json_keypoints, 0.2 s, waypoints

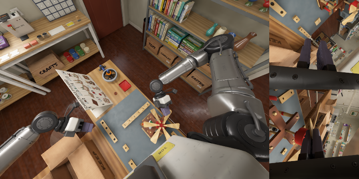R 159 -229 290, -89 15 -42, -45 -16 88, 1. L 334 165 331, -52 -47 -71, -36 -63 69, 16. Base. Head -35 68. Camera 207 -33 834, 31 -22 -93, -57 -82 0
{"right": {"points": [265.8, -247.5, 341.5, 163.4, -227.8, 281.2, 154.0, -231.1, 299.8]}, "left": {"points": [396.7, 221.6, 416.6, 327.3, 153.6, 343.8, 340.3, 176.4, 319.1]}, "base": [0.0, 0.0, 0.000], "head": [-0.611, 1.185]}

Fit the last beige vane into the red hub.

{"right": {"points": [265.5, -249.7, 339.4, 163.4, -229.4, 278.8, 154.4, -232.4, 296.4]}, "left": {"points": [396.5, 221.6, 416.8, 327.2, 153.6, 344.1, 340.1, 176.5, 319.3]}, "base": [0.0, 0.1, 0.000]}
